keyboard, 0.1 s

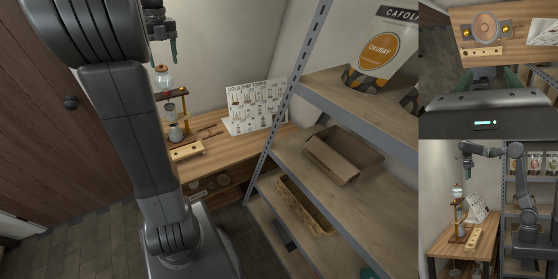R -162 231 597, 0 100 0, 90 0 43, 70. Base. Camera 1458, 0 73 68, 100 0 0

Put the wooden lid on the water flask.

-
